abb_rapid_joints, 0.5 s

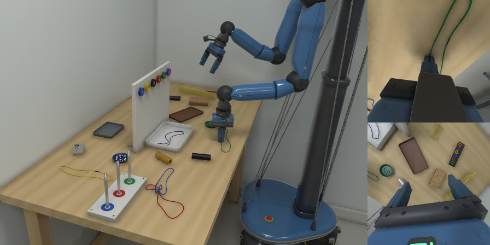R joints -20 8 115 0 -98 156, 516 -57 242, 39 14 -91, 66 -73 17, 94. L joints 17 -6 91 0 -86 -95, 380 307 12, 0 0 -100, -98 -21 0, 2. Torso joints 797. Base. Camera 271 1738 756, 18 -89 -42, -98 -22 4
T_ROB_R: MoveAbsJ [-19.9,7.5,114.8,0.2,-97.9,156.1], vmax, fine, tool0;
T_ROB_R: g_MoveTo 94.0;
T_ROB_L: MoveAbsJ [17.0,-5.8,91.3,0.0,-85.5,-95.2], vmax, fine, tool0;
T_ROB_L: g_MoveTo 1.9;
Set_torso [797.5];
Set_base [0.0,0.0,0.0];

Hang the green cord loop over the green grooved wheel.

T_ROB_L: MoveAbsJ [16.9,-12.6,108.7,0.1,-82.8,-97.8], vmax, fine, tool0;
T_ROB_L: g_MoveTo 0.2;
